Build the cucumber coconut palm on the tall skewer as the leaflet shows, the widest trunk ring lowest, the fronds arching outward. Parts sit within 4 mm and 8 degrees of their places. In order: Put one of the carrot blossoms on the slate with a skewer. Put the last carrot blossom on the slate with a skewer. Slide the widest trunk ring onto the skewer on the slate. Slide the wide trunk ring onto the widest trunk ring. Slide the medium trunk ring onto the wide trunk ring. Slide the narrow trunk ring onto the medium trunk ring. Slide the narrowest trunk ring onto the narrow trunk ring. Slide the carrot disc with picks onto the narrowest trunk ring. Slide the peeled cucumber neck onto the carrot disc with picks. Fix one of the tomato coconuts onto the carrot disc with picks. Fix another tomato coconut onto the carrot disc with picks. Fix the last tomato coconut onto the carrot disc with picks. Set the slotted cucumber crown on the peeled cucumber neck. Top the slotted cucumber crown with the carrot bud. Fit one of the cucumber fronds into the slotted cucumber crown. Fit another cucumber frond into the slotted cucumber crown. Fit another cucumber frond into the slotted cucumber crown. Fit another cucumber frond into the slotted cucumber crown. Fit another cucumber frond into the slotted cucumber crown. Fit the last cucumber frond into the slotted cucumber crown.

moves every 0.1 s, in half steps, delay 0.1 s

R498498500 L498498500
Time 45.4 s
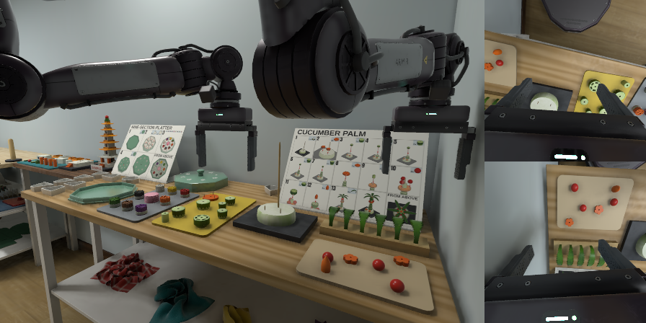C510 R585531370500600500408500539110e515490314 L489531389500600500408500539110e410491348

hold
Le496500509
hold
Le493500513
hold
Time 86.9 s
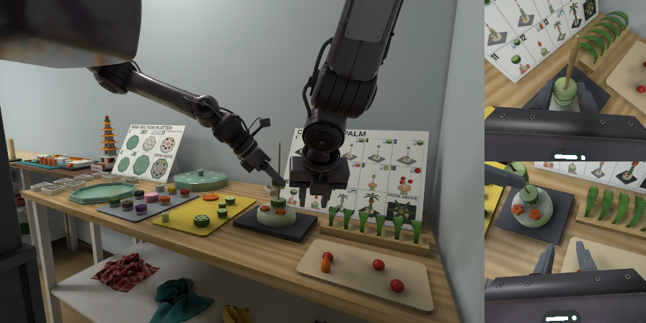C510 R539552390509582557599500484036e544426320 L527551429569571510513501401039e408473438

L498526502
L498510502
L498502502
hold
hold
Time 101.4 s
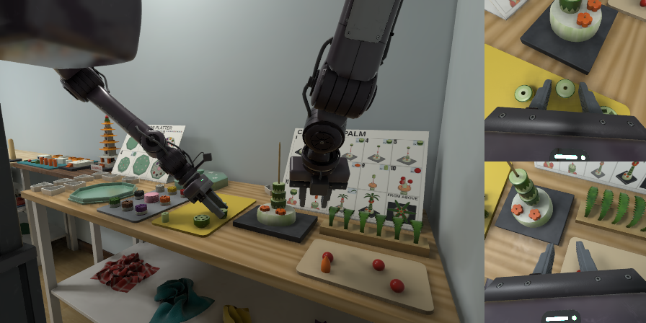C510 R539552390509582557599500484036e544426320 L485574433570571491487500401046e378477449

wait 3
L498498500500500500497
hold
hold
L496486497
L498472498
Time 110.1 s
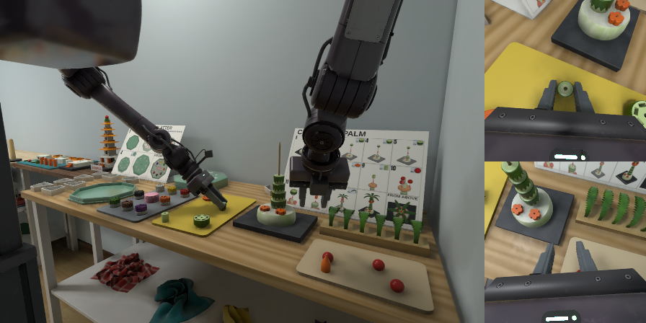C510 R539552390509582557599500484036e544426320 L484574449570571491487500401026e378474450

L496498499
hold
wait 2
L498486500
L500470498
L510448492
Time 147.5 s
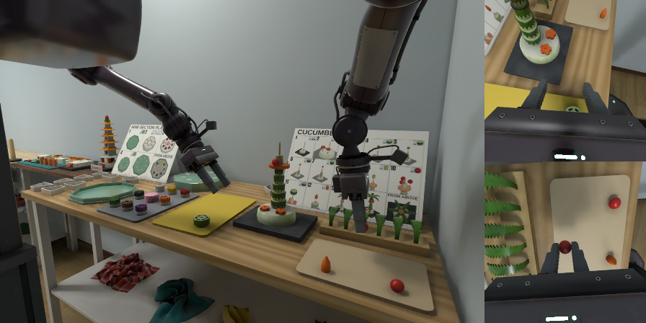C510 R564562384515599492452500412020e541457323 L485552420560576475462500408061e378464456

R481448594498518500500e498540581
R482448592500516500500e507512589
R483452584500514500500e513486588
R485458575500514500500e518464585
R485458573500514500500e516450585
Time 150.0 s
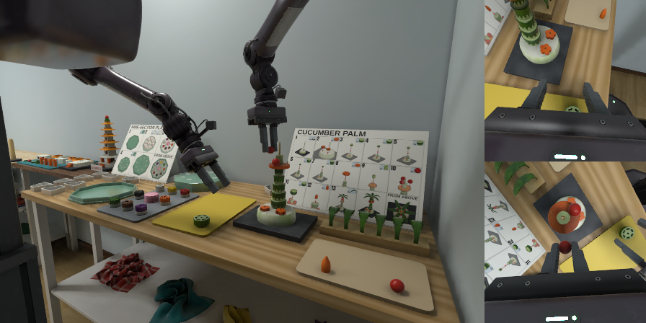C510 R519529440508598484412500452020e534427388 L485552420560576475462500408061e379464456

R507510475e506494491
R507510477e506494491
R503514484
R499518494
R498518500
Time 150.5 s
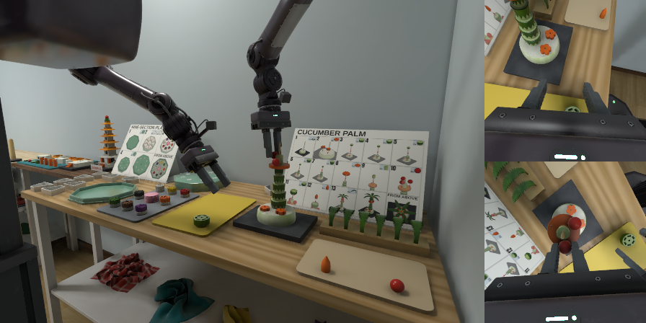C510 R521532434508598485412500452020e536426385 L485552420560576475462500408061e379464456

R498514500
hold
hold
hold
hold
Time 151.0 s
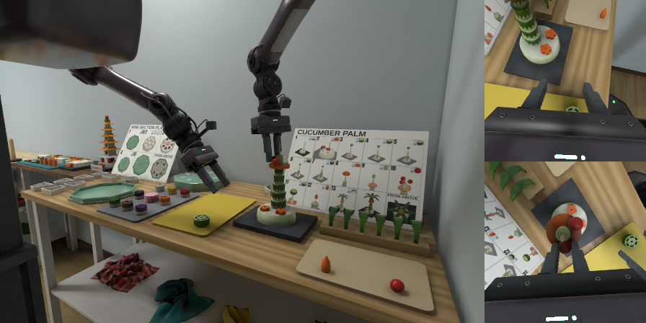C510 R521535435508598485412500452020e536428386 L485552420560576475462500408061e379464456

R498498500500500500509
hold
hold
hold
hold
hold
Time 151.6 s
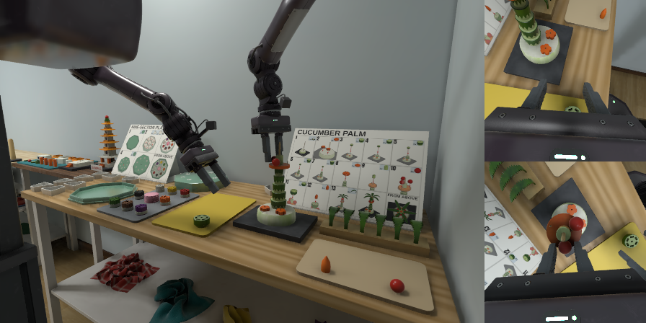C510 R522535435508598484412500452029e536428386 L485552420560576475462500408061e379464456

R496498499
R493488505
R489476512
R490462520
R498458522500502500500
R524472513498504498500
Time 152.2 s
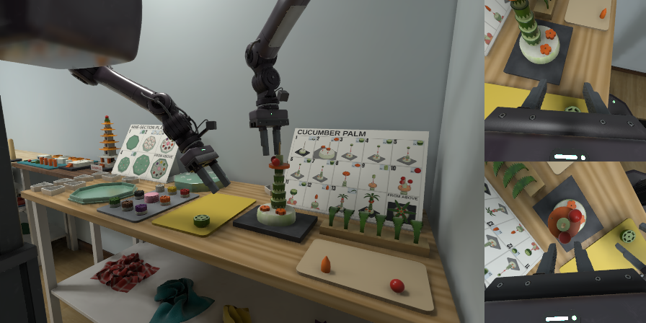C510 R520529438508598485412500452029e535426387 L485552420560576475462500408061e379464456

R551492500498504498500
R581502492496506497500
R600506488495508497507e500506502
R607508485495508497500e497504505
R607508485495508497500
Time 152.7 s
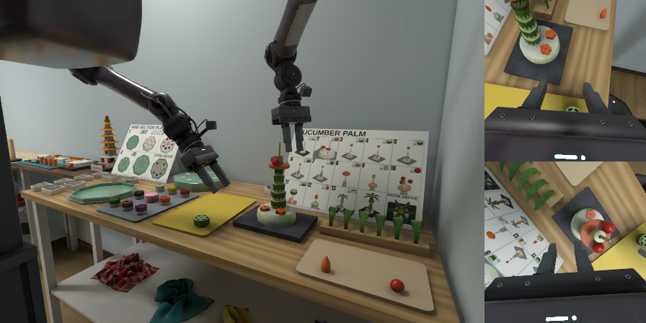C510 R540529438509598481409500457029e536425386 L485552420560576475462500408061e379464456

R602510478495510497500
R595516464495510497500
R579524440495510495500
R557532420493510495500
R529538404493510496500
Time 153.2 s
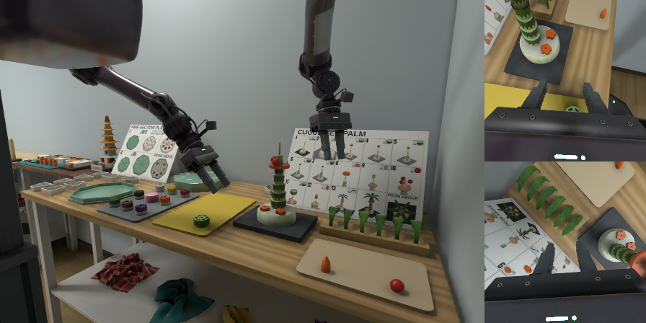C510 R566534428509596474406500466036e537430385 L485552421560576475462500408061e379464456

R506542397495510497500
R497540395495508497500
R492540396494508499500
R492542396494508499500
R492542396494508499500e517530438
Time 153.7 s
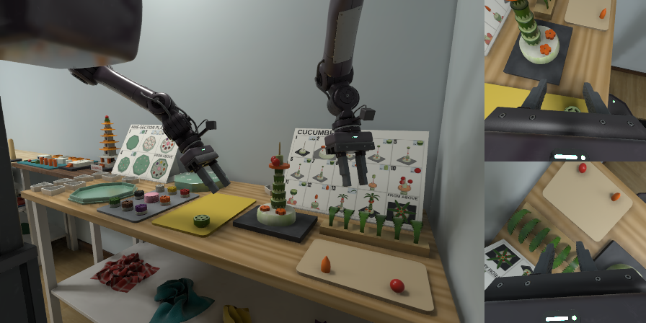C510 R568546400508594468403500474036e545433369 L485552420560576475462500408061e378464456

R490542396494508499500e512528439
R492540396495510497500e508526440
R492540398495510497500e504530440
R492540396494508499500e502528449
R493538403494506499500
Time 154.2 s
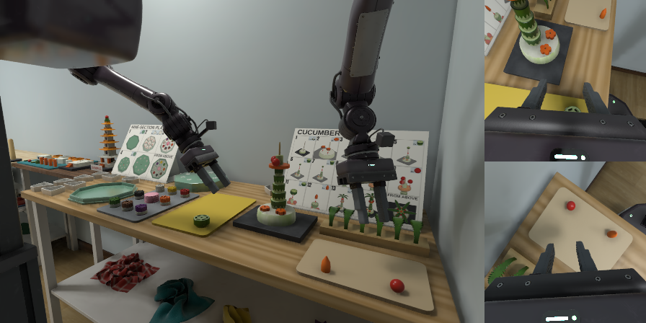C510 R567558372507592462402501483036e548440350 L485552420560576475462500408061e378464456

R492532417496506499500
R494522440496506499500e497514475
R495514462
R498506481
hold
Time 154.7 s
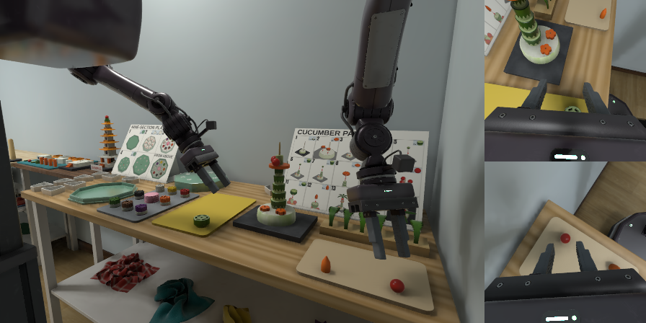C510 R566565355506591458401501487036e547444341 L485552420560576475462500408061e378463456

hold
R497504493
R499514485
R499522484
R499528485500502502500
R498530489
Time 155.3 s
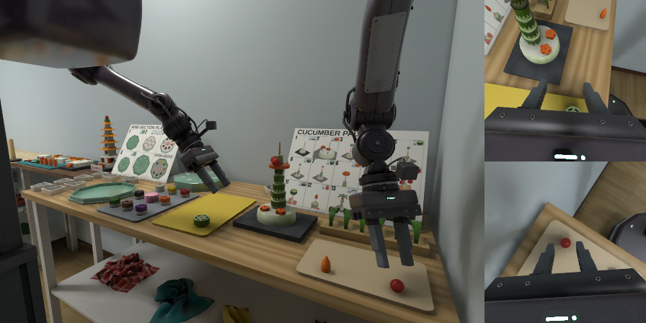C510 R567569352506591458401500487036e547445341 L485552420560576475462500408061e378464456

R499528496500500500500
R498524500
R496516497
R498508500
hold
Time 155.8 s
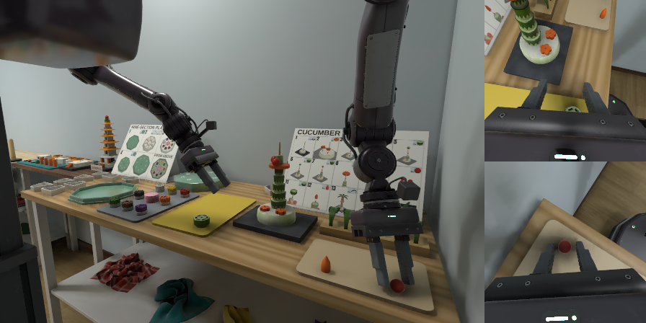C510 R567576351505591458401500487036e546450345 L485552420560576475462500408061e378463456

hold
R496498499500500500482
hold
hold
hold
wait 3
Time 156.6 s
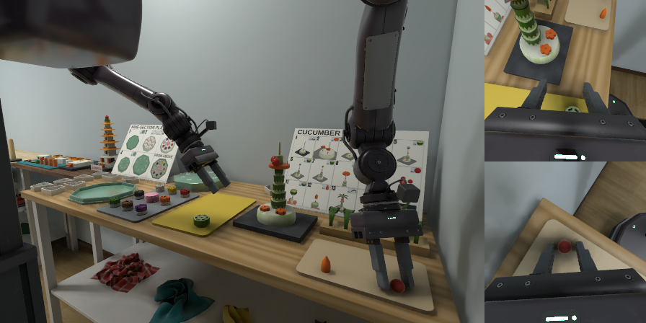C510 R567577351505591458401499488032e546450345 L485552420560576475462500408061e378464456

hold
hold
hold
R498486498500500498497
R498472502500502498497
R497460516500508500500
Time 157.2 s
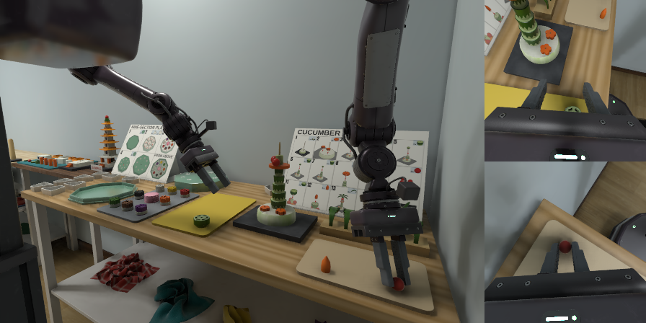C510 R567575351505591458401500488021e546449344 L485552420560576475462500408061e378464456

R495454536500514500500
R492452560500526500500
R490454580500534500500
R490454592500538500500
R490454592500540500500
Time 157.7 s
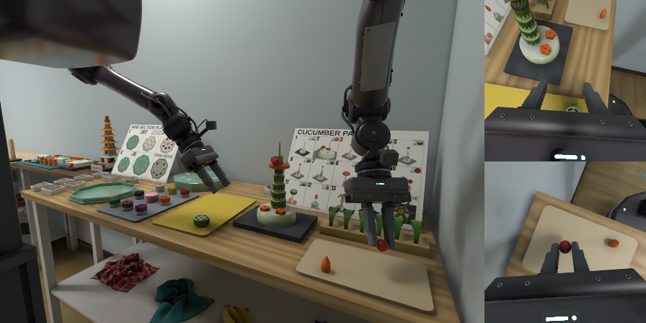C510 R565563366496591458400500510021e547446347 L485552420560576475462500408061e378464456

R486452591500540500500e493496574
R482452590500540500500e490486580
R478450591500542500500e486482579
R470452590500542500500e483484572
R462452586500540500500e482480560
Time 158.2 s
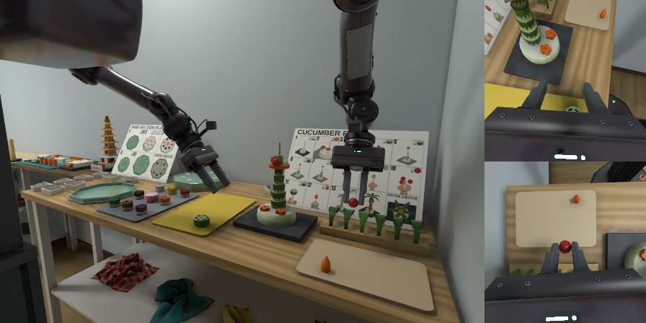C510 R561550392480591463412500547021e545444364 L485552420560576475462500408061e378464456

R455452583500540500500e483478552
R449450582500540500500e485476546
R443452578500540500500e486474538
R440454576500540500500e487480526
R438454573500540500500e491480523
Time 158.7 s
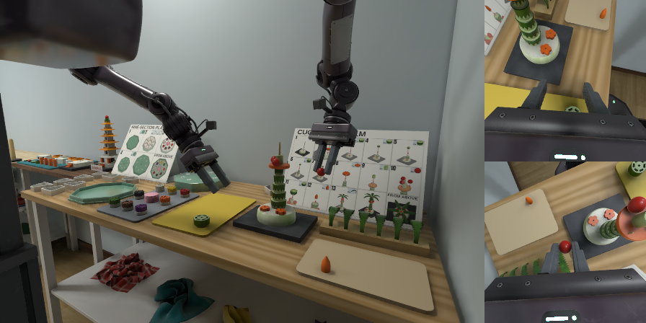C510 R548538415468591473436500577021e542436375 L485552420560576475462500408061e378464456

R446456567500536500500e492484521
R454462558500530500500e490492518
R465474540500522500500
R479484524502514500500
R490492510
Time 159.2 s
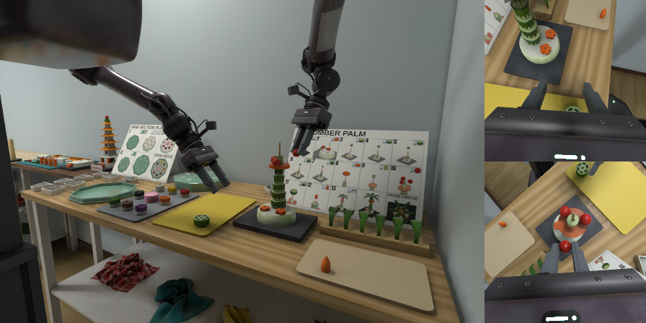C510 R537528431462591482459501591021e541432378 L485552420560576475462500408061e379464456

hold
R496498497
hold
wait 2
R489500494
R482502490
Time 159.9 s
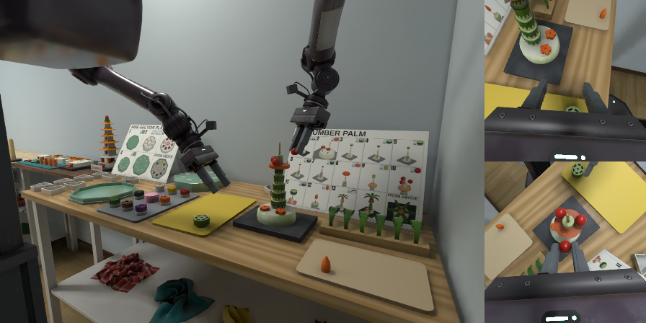C510 R536528431461591484461500592021e541432378 L485552420560576475462500408061e378464456

R474506489
R472508488
R478510489
R487512493
R495514497
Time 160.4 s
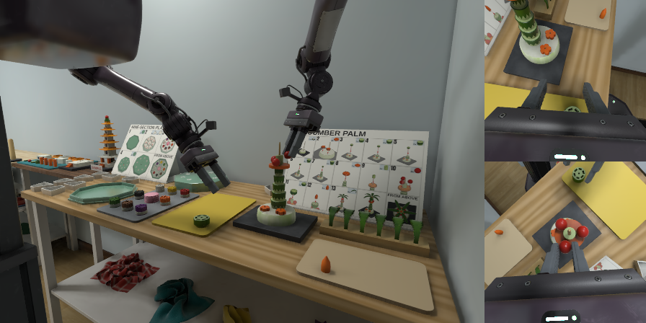C510 R531531429461591484461500592021e542433374 L485552420560576475462500408061e378464456

R496514499
R496512497
R496510497
R496506497
hold
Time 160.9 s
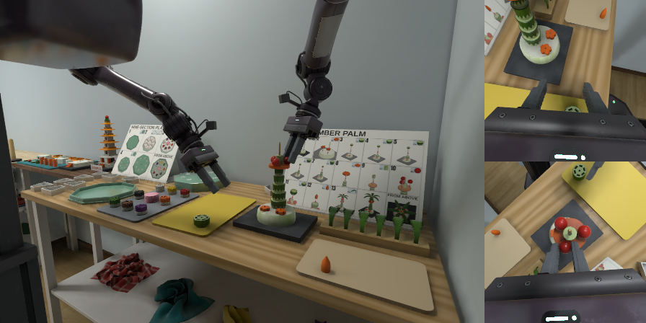C510 R531534429461591484461500592021e542435375 L485552420560576475462500408061e378464456

hold
R498498500500500500508
hold
hold
hold
hold
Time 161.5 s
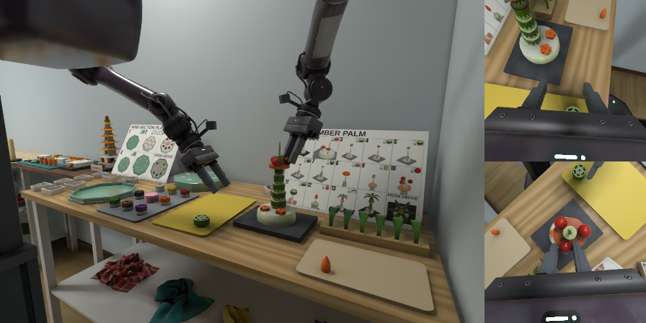C510 R531534429461591484461500592029e542436375 L485552420560576475462500408061e378464456

hold
R500492500 L494502499
R506482501 L486508499
R514470503 L470518498
R522462502 L454530497
R524472491500496500500 L442538496
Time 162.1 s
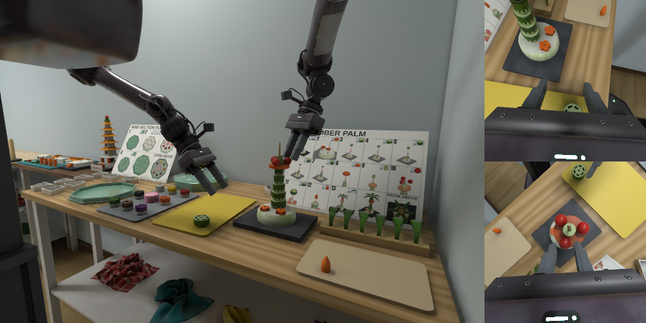C510 R533531430461591484461499592029e542434376 L482554420560576475462500408061e376464456

R521498467500490500500 L439540498
R522522441500486498500 L449534498
R524538421500482498500e513504468 L466522497
R529548408500480498504e513504464 L480512498
R529550406500480498500 L492504498
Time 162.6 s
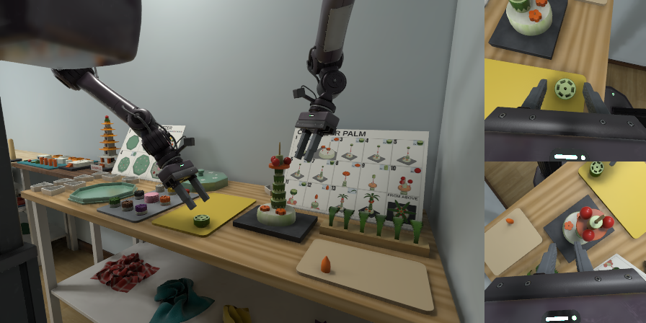C510 R540533419463591480452500588029e544433370 L469563420560576475462500408061e367467455

R529548406501478496500
R527548407503478496500
R526548411502480498500
R525542417500482498500
R520534433500484498500
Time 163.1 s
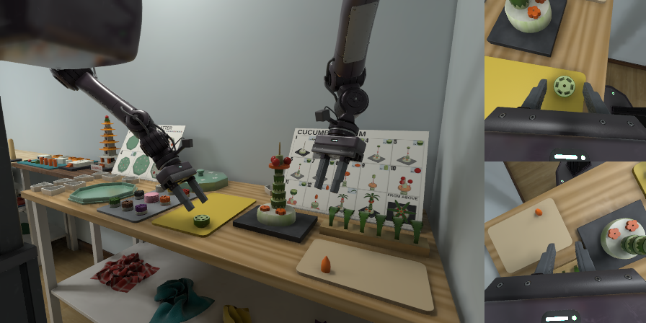C510 R549547394469592475435499576033e547436357 L468564420560576475462500408061e366467455

R511522457500490498500
R505510476500494498500
hold
hold
hold
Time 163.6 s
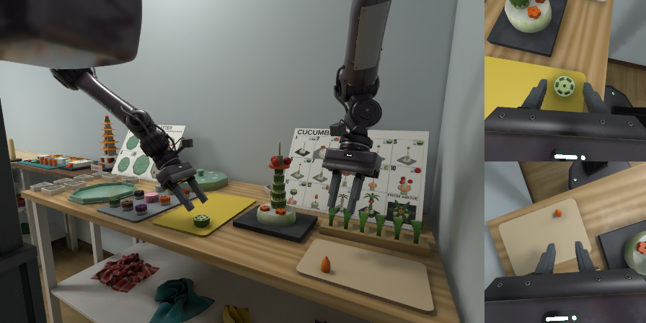C510 R552553383473592473429500570033e548437352 L468564420560576475462500408061e366467455

hold
L503506496
L509514494
L512524492502502500500
L512530492
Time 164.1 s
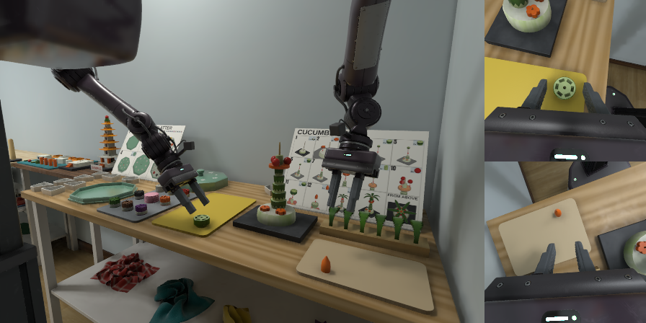C510 R552553383473592473429500570033e548437352 L470566419559576475462500408061e368469454

L507530493
L503528496
R496498497 L500524500
L496520501
L496510499
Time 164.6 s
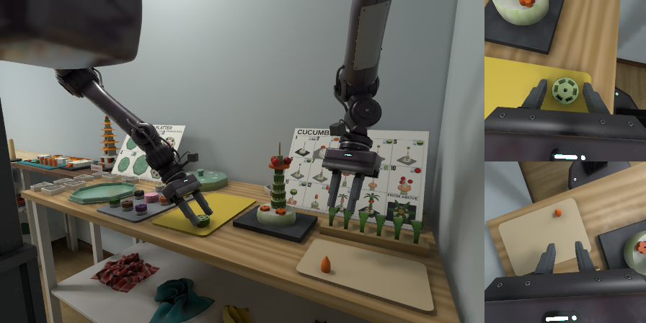C510 R552553383473592473429500570033e548437352 L472574419559577475461500408061e373473451

hold
hold
L498498498500500500481
hold
L498498500
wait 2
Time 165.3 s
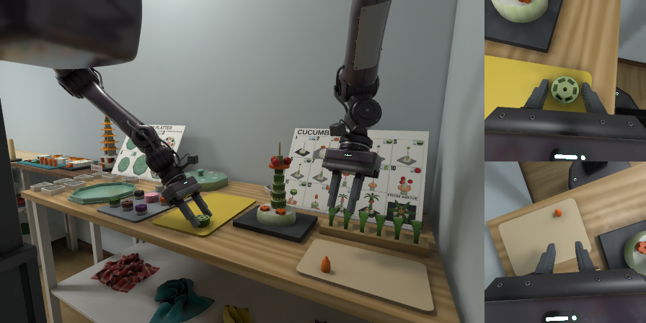C510 R552553383473592473429500570033e548437352 L472575418559577475461500408048e373474451

hold
hold
hold
L498488500
L500474500500498500500
L510456502500496500500
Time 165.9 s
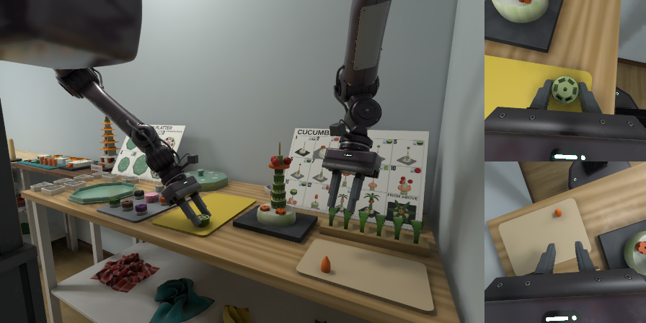C510 R552553383473592473429500570033e548437352 L472574419559577475461500408044e373474451

L522442502500492500500
L539428508500486500500
L553422511500484500500
L561420512500482500500e535474511
L561420512500480500500e539474508
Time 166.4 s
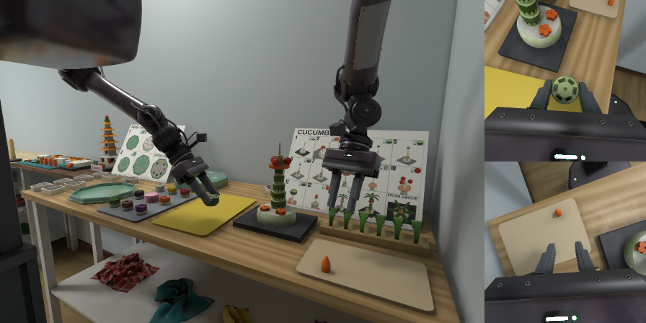C510 R552553383473592473429500570033e548437352 L480558421561577481470500405044e374468454

Re500510502 L561418512500482498500
L559420512500482498500
L557420509500480500500
L559418512500480500500
L559420512500482500500
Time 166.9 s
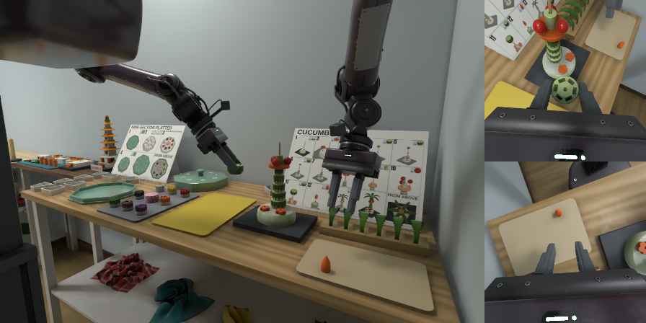C510 R552553383473592473429500570033e548438351 L497536424564577493488500401044e384462456

L559422512500482500500
L553428511500482500500
L543438509502484500500
L529454506502490500500
L516472503500494500500
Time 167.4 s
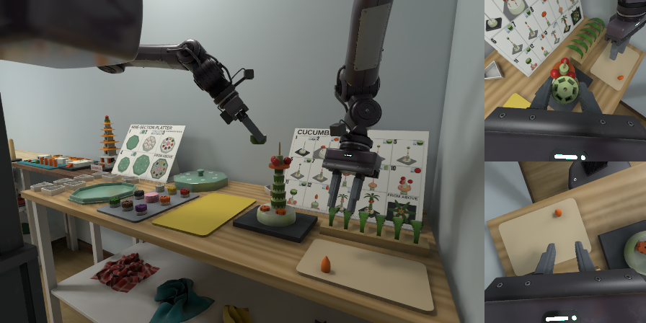C510 R552553383473592473429500570033e548438351 L513517427564577503505500400044e398455454

L505486503
hold
hold
hold
hold
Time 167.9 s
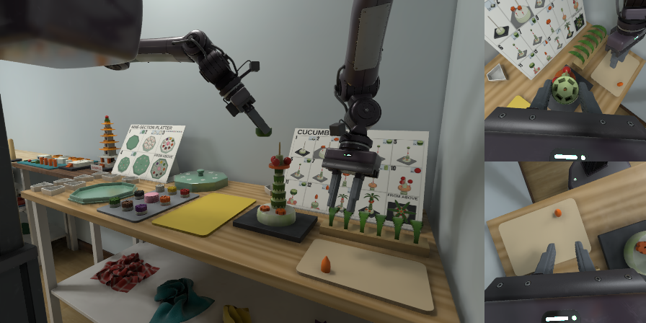C510 R552553383473592473429500570033e548438351 L516513428564577505508500400044e401453453

L496498497
hold
L495498497
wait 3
L510500500
L526502501
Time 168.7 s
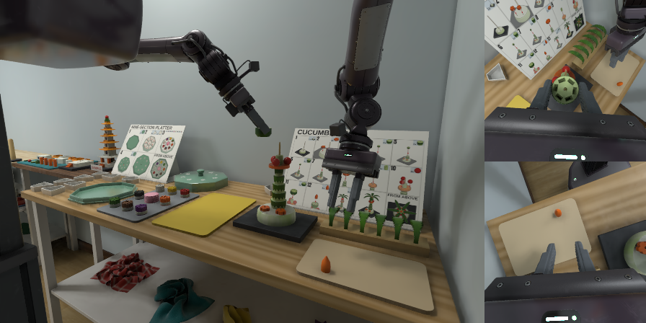C510 R552553383473592473429500570033e548438351 L515513428564577505507500400044e401453453

L540502502
L546504503500500498500
L536508501
L518514500
L504518499
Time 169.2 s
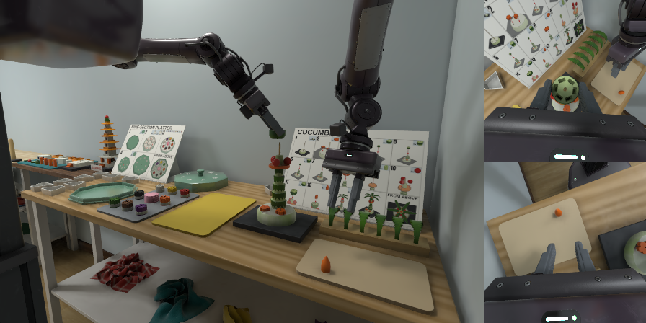C510 R552553383473592473429500570033e548438351 L526515429564577505507500400044e409453449

L496522499
L496530499
L498538500
L496536499
L496524499
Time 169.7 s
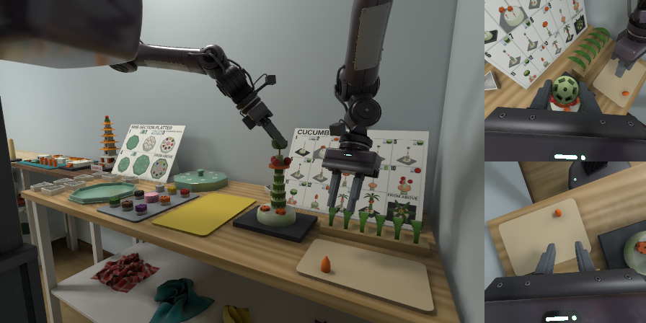C510 R552553383473592473429500570033e548438351 L527523429564577505507500400044e410456447

L496512499
hold
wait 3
L496498501500500500516
hold
hold
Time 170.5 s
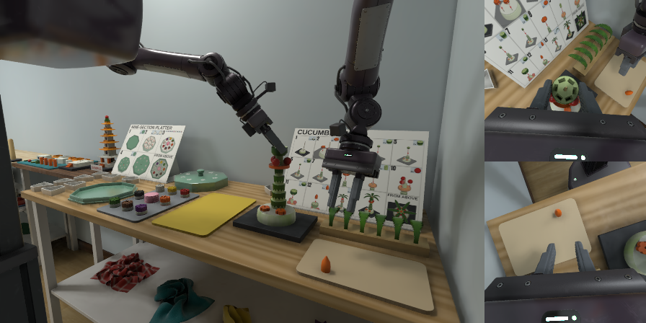C510 R552553383473592473429500570033e548438351 L527526429564577505507500400044e410458446

hold
hold
hold
L499498496
L499498496
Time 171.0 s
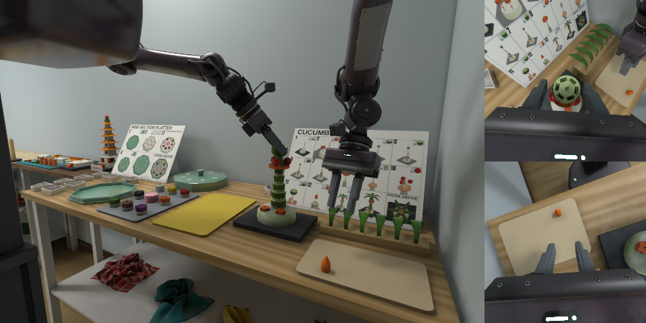C510 R552553383473592473429500570033e548438351 L527526429564577505508500400060e410458446

R495502495500502500500 L493494496
R490506488500504498500 L484484497
R481516474500506498500 L472470498
R470530455503510496500 L458458498
R462538445503512496500 L441460498
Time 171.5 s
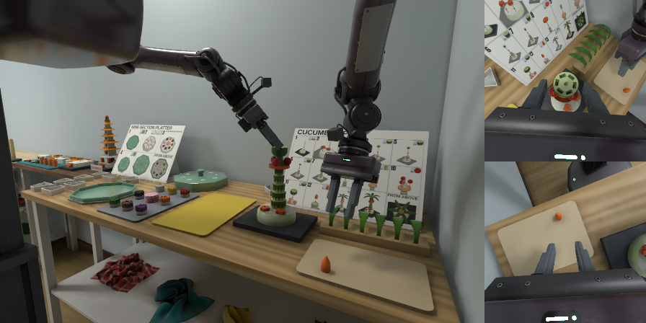C510 R550556380473593474431500573033e548439349 L523522429564577505508500400060e407457448

R462540443503512496500 L422472501
R469532453503512496500 L407488506
R478520469503508496500 L396494510
R487510483502504498500 L394498509500500500510
L403500507
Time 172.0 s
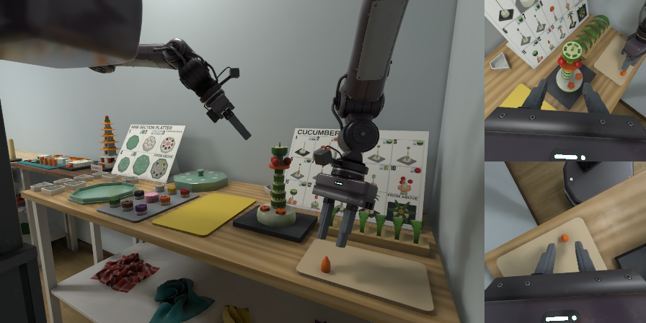C510 R542565368473594479439500579033e548441338 L500517430564576505508500400060e388455458

L422500505
L449500502
L471500500
R498500500
hold
